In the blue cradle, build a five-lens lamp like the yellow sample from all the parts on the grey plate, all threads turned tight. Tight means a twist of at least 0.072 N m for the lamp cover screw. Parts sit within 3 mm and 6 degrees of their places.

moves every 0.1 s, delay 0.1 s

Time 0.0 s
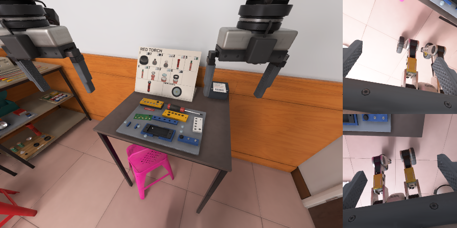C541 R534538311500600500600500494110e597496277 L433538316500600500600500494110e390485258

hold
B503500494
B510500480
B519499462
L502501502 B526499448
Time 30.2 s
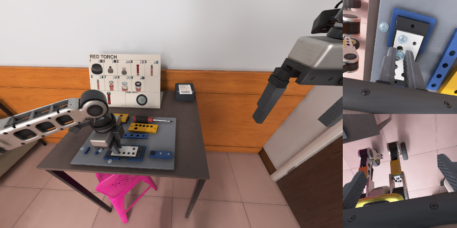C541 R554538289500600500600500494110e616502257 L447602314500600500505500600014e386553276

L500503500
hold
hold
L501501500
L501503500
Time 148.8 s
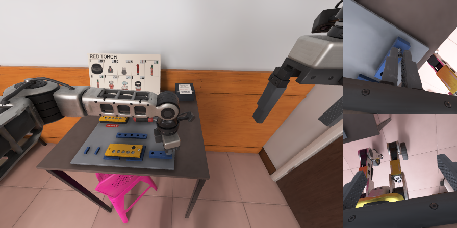C541 R554538289500600500600500494110e616502257 L496601313500600500527500404007e425538305

L491490501500485500500
L482496502500473500500e482494495
L474499502500461500500
L468501502500452500500
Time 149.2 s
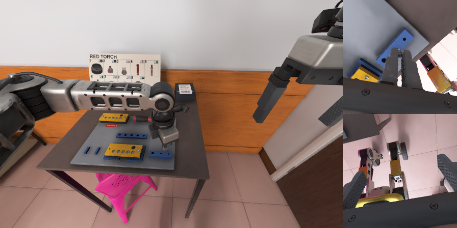C541 R554538289500600500600500494110e616502257 L493596313500600500542500409007e420535304

L466501502500447500500
L465500503500446500500
L465500503500446500500e470499483
L465500503499445500500e472498482
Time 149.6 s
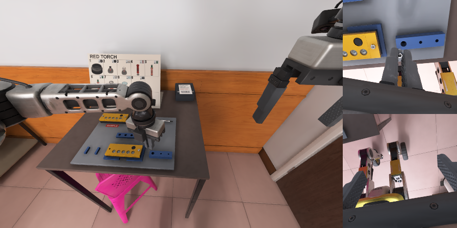C541 R554538289500600500600500494110e616502257 L476596314500600500596500472007e406536297

L465500503499445500500e472499480
L465500502500445501500e473499479
L466500502500445501500
L466500503500446500500
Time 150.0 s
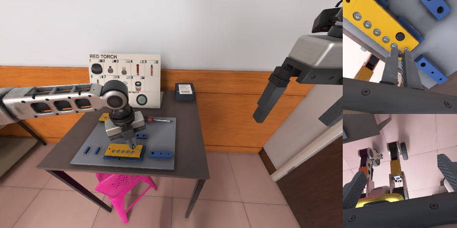C541 R554538289500600500600500494110e616502257 L463596315500600500590500544007e394535289

L465501503500446500500
L466500503500447500500
L468501502500450501500e483496479
L475505502500460501500
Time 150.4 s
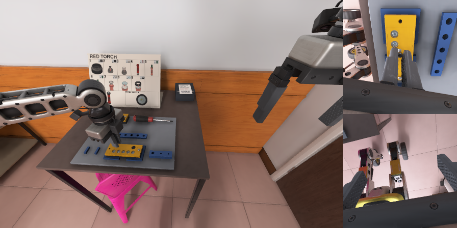C541 R554538289500600500600500494110e616502257 L446596317500600500519500598007e384536278

L483508502500473500500
L490508501500485500500
L496505500
L500503500500499500500
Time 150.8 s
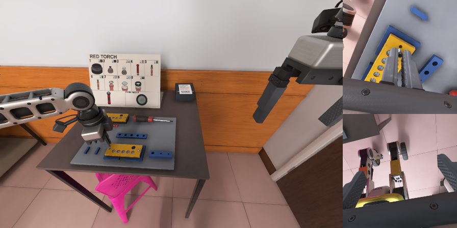C541 R554538289500600500600500494110e616502257 L437598317500600500474500597007e381536273

hold
hold
hold
L500500500500502500500
L499501500500504500500
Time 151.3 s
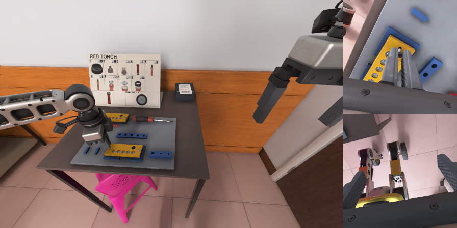C541 R554538289500600500600500494110e616502257 L437599317500600500473500596007e381536273

L499502500
L500503500500501500500
L500503500
L500502500
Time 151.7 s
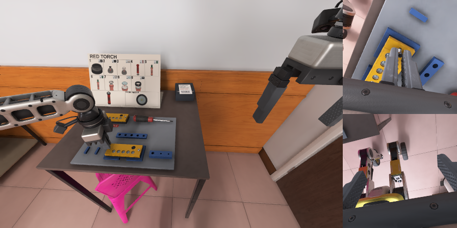C541 R554538289500600500600500494110e616502257 L437600317500600500477500597007e381536273

hold
hold
L500501500
hold
L500503500
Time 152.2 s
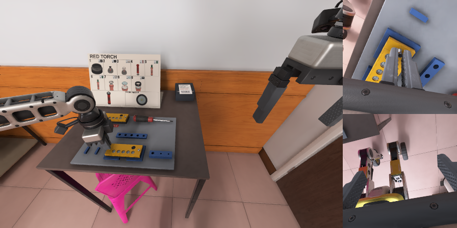C541 R554538289500600500600500494110e616502257 L437601317500600500477500597007e381536273

L500504501
L500504500
L500504500
L500503500
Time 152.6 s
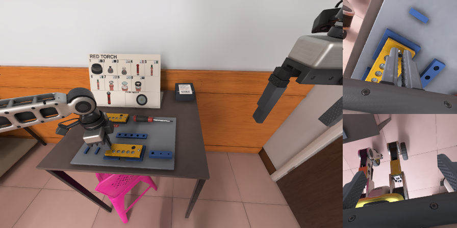C541 R554538289500600500600500494110e616502257 L437602317500600500477500597007e381537273

L500502500
hold
L500501500
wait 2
L500501500500517500500
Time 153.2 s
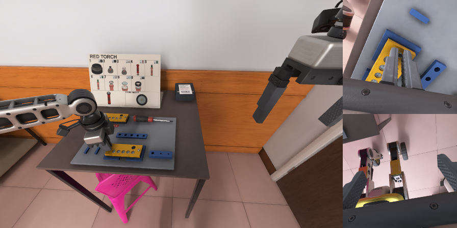C541 R554538289500600500600500494110e616502257 L437603317500600500477500597007e381537273

L500501500500534500500
L500501500500546500500
L500501500500555500500e500496501
L500501500500559500500
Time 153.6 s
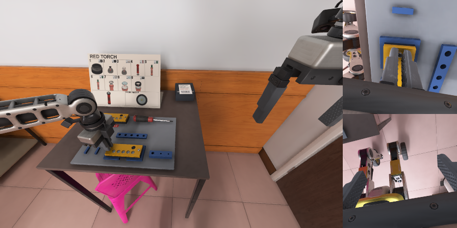C541 R554538289500600500600500494110e616502257 L437603317500600500531500595007e381537273

L500501500500559500500
L500501500500559500500
L500501499500559500500
L500501499500559500500e501497501
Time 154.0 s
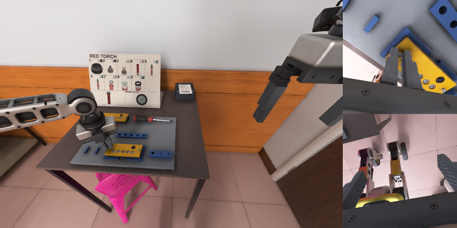C541 R554538289500600500600500494110e616502257 L437603318500600500594500535007e381536274

L500501500500559500500
L500501500500559500500
L500501500500559500500
L500501500500559500500e500496501
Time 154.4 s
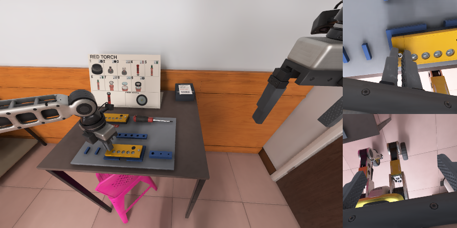C541 R554538289500600500600500494110e616502257 L437603317500600500591500458007e381536274

L500501500500559500500
L500501500500559500500
L500501500500559500500
L500501501500559500500
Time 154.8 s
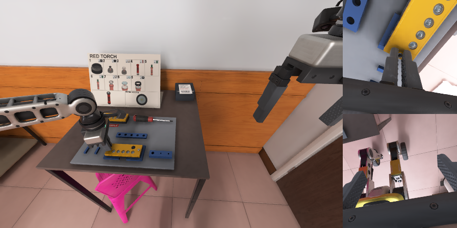C541 R554538289500600500600500494110e616502257 L437603317500600500524500403007e381534274

L500501501500559500500e500496501
L500501500500559500500
L500501500500559500500
L500501500500559500500
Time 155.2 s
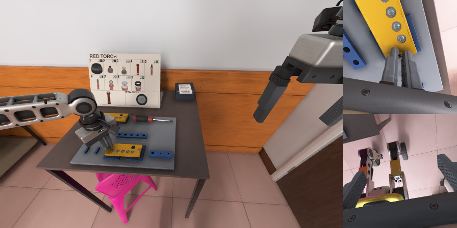C541 R554538289500600500600500494110e616502257 L437603317500600500430500428007e381533274

L500501501500559500500
L500501501500559500500e499496500
L500501500500558500500
L500501500500552500500
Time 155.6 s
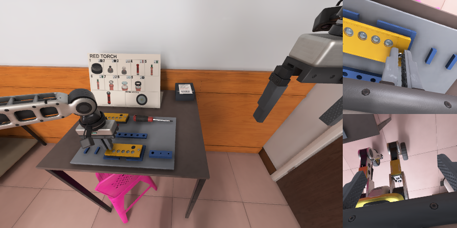C541 R554538289500600500600500494110e616502257 L437603317500600500400500499007e381533274

L500501500500542500510
L500501500500524500507
L500500501500506499500
L500499501500485499500
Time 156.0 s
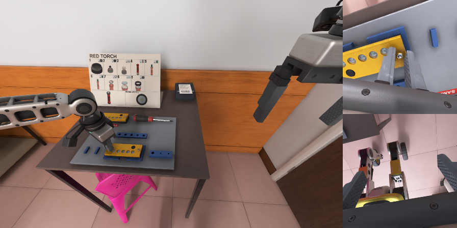C541 R554538289500600500600500494110e616502257 L437603317500600500418500557014e381533274

L500499500500468500500
L500500500500454501500e500497501
L500500500500445500500
L500500500500442500500
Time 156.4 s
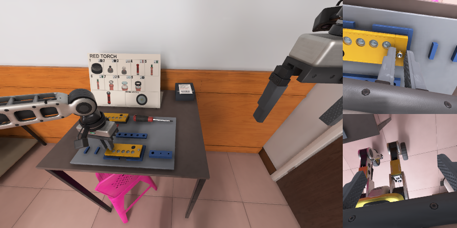C541 R554538289500600500600500494110e616502257 L437603317500600500400500506014e381533274

L500500500500441500500
L500500500500441500500
L500500500500441500500e499500499
L500500500500441500500
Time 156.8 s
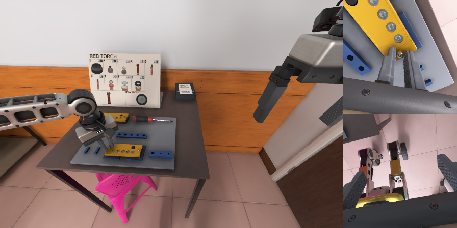C541 R554538289500600500600500494110e616502257 L437603317500600500433500426014e381534274

L500500500500441500500
L500500500500441500500
L500500500500441500500e500500500
L500500500500441500500
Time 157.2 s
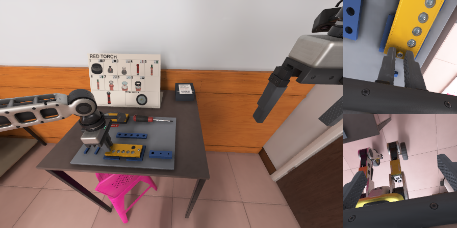C541 R554538289500600500600500494110e616502257 L437603317500600500517500401014e381535274

L500500500500441500500
L500501500499441500500
L500500500500441500500e500500500
L500500500500442500500
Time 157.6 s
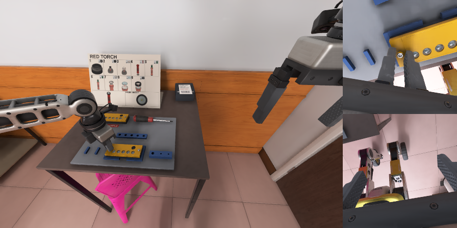C541 R554538289500600500600500494110e616502257 L437603317500600500582500442014e381536274

L500500500500442500500
L500500500500441500500e500501500
L500500500500441500500
L500500500500441500500
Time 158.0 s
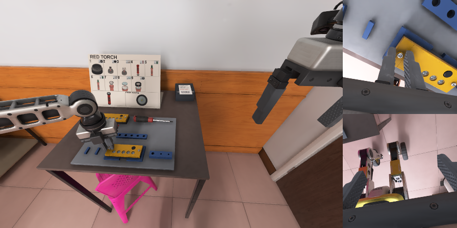C541 R554539289500600500600500494110e616503257 L437604317500600500593500538014e381537274

L500500500500441500500e500501500
L500500500500441500500
L500500500500442500500
L500500500500448500500e499500499
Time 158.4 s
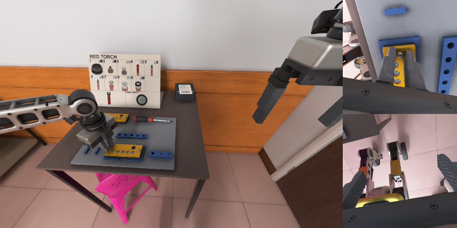C541 R554538289500600500600500494110e616502257 L437603317500600500528500596014e381537274

L500500500500458500500
L500500500500475500500
hold
hold
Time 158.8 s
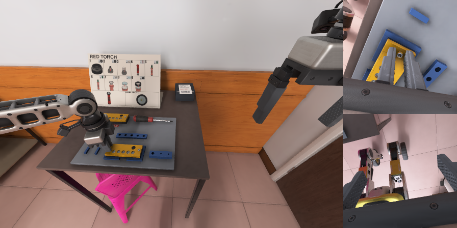C541 R554538289500600500600500494110e616502257 L437604317500600500477501597014e381537273

hold
L500500500501500500486
hold
hold
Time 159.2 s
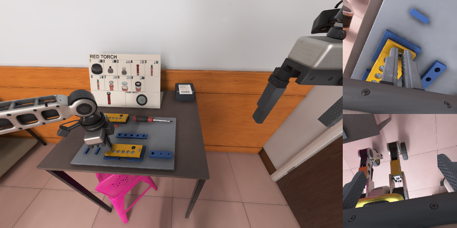C541 R554538289500600500600500494110e616502257 L437604317500600500477500597008e381537273

hold
L500500500500509500500
L500500500500525500500
L500500500500539500500
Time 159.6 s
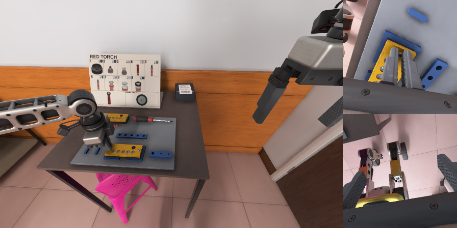C541 R554538289500600500600500494110e616502257 L437603317500600500488500599007e381537273

L500500500500550500500e501495502
L500500500500557500500
L500500500500559500500
L500500500500559500500
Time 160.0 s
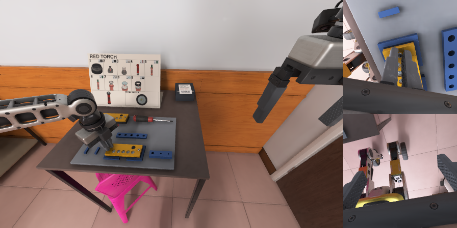C541 R554538289500600500600500494110e616502257 L437603317500600500561500579007e381536273

L500500500500559500500
L500500500500559500500
L500500500500559501500e501497502
L500500500500559501500
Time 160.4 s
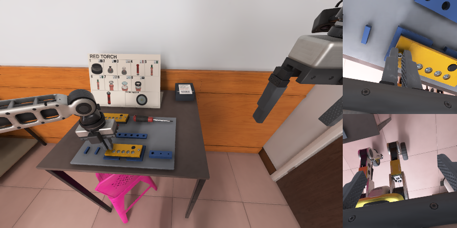C541 R554538289500600500600500494110e616502257 L437603317500600500600500502007e381536273

L500500500500559500500
L500500500500559500500
L500500500500559500500e499495500
L500500500500559500500
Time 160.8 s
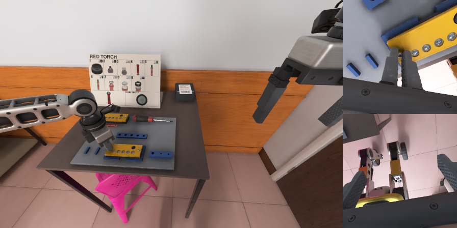C541 R554538289500600500600500494110e616502257 L437603317500600500563500423007e381536274

L500500500500559500500
L500500500500559500500
L500500500500559500500
L500500500500559500500e499496500
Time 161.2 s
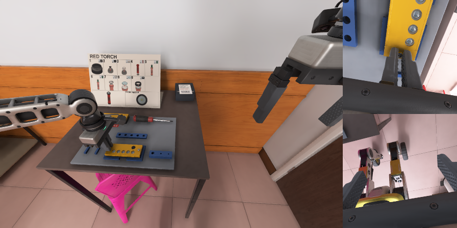C541 R554538289500600500600500494110e616502257 L437603317500600500479500402007e381535274

L500500500500559500500
L500500500500558500500
L500500500500558500500
L500500500500559500500
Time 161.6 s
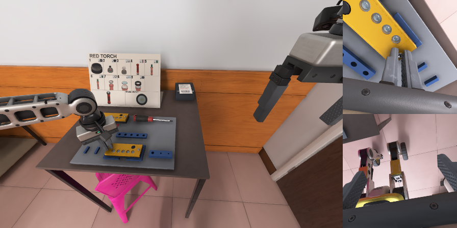C541 R554537289500600500600500494110e616502257 L437603317500600500411500455007e381533274

L500500500500559500500e500497500
L500500500500555500500
L500500500500549500500
L500500500500534500510
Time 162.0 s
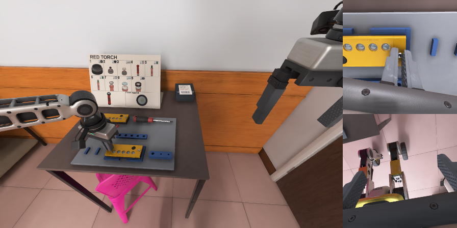C541 R554539289500600500600500494110e616503257 L437604317500600500407500538007e381534274

L500500500500515500507
L500500500500504500500
hold
L500500500500491500500
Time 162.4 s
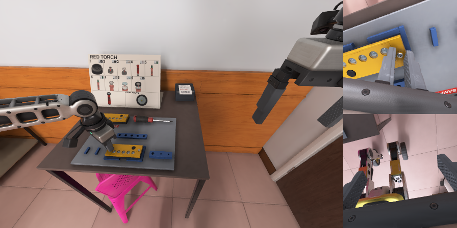C541 R554539289500600500600500494110e616503257 L437604317500600500418500558014e381534274

L500500500500475500500
L500500500500460500500e499497500
L500500500500449500500
L500499500500444500500
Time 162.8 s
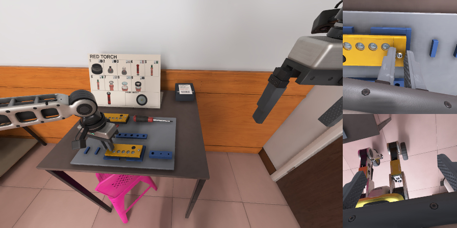C541 R554538289500600500600500494110e616502257 L437604317500600500403500526014e381533274

L500500500500442500500
L500500500500441500500
L500500500500441500500e500500500
L500500500500441500500
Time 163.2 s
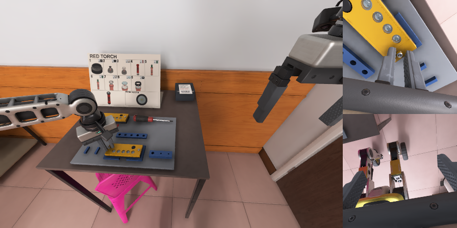C541 R554538289500600500600500494110e616502257 L437603317500600500425500434014e381534274

L500500500500441500500
L500500500500441500500
L500500500500441500500e501499501
L500500500500441500500
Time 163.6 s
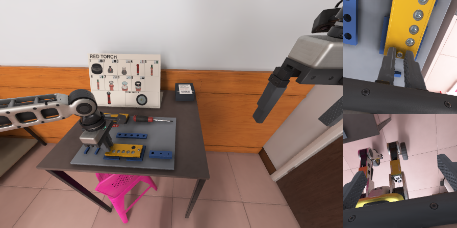C541 R554538289500600500600500494110e616502257 L437603317500600500505500400014e381535274

L500500500500441500500
L499500500500441500500
L500500500500441500500
L500500500500441500500e501500501
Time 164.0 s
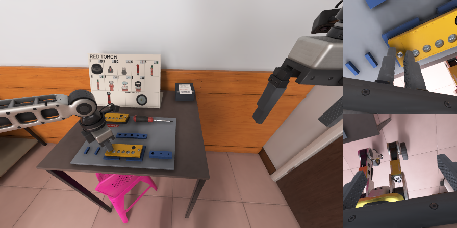C541 R554538289500600500600500494110e616502257 L437603317500600500581500442014e381536274

L500500500500441500500
L500500500500441500500
L500500500500441500500
L500500500500441500500e500500500
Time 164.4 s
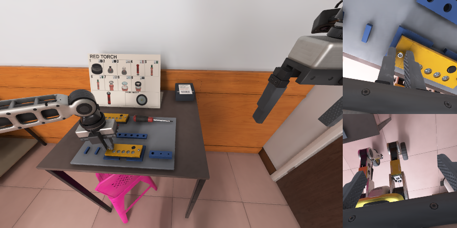C541 R554538289500600500600500494110e616502257 L437603317500600500599500517014e381536274

L500500500500441500500
L500500500500441500500
L500500500500442500500e500501500
L500500500500445500500
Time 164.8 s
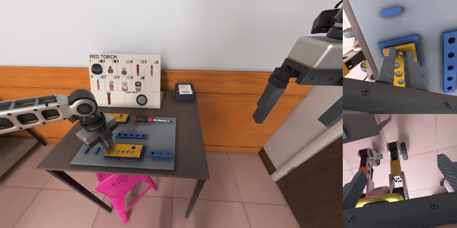C541 R554538289500600500600500494110e616502257 L437603317500600500538500592014e381537273

L500500500500452500500
L500500500500466500500
L500500500500484500500
hold
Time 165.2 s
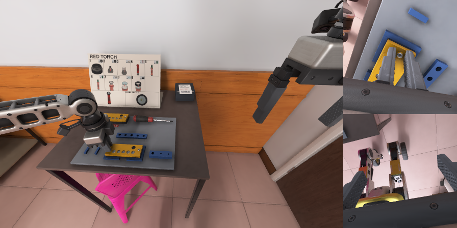C541 R554538289500600500600500494110e616502257 L437603317500600500481500598014e381538273

hold
L500500500500501500486
hold
hold
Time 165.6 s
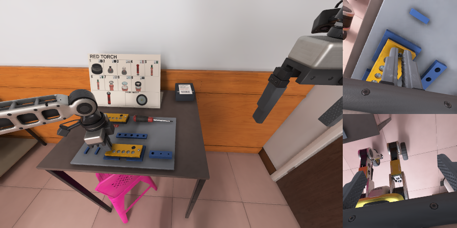C541 R554538289500600500600500494110e616502257 L437603317500600500477500597008e381538273

hold
L500500500500502500500
L500500500500516500500
L500500500500532500500e500495501
L500500500500546500500
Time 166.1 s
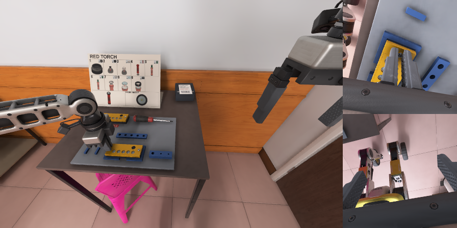C541 R554538289500600500600500494110e616502257 L437603317500600500495500600007e381538273

L500500500500554500500
L500500500500558500500
L500500500500559500500
L500500500500559500500e500498500
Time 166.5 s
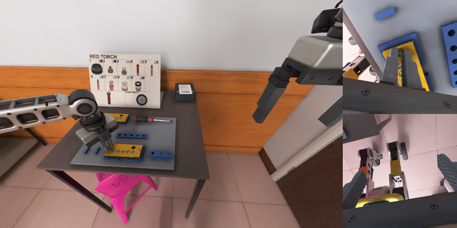C541 R554538289500600500600500494110e616502257 L437603317500600500570500572007e381537274

L500500500500559500500
L500500500500559500500
L500500500500559500500e500496501
L500500500500559500500
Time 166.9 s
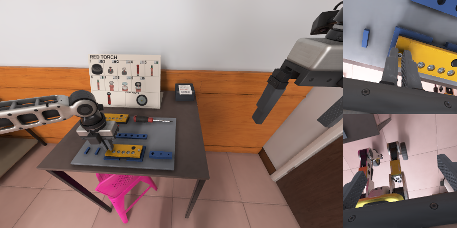C541 R554539289500600500600500494110e616502257 L437604317500600500600500490007e381537274

L500500500500559500500
L500500500500559500500
L500500500500559500500
L500500500500559500500e501497501
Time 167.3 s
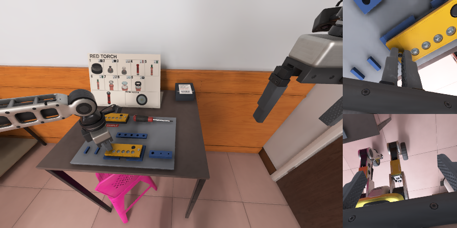C541 R554538289500600500600500494110e616502257 L437603317500600500554500416007e381535274

L500500500500559500500
L500500500500559500500
L500501500500558500500
L500500500500558500500e500496501
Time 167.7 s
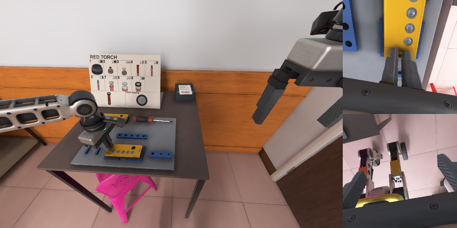C541 R554539289500600500600500494110e616503257 L437604317500600500468500405007e381535274

L500500500500559500500
L500500500500559500500
L500500500500559500500
L500500500500559500500
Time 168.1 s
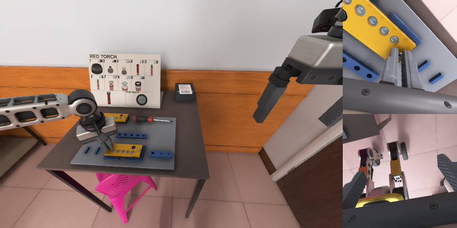C541 R554538289500600500600500494110e616502257 L437603317500600500411500455007e381534274

L500500500500558500500e500495501
L500500500500552500500
L500500500500543500510
L500500500500525500507
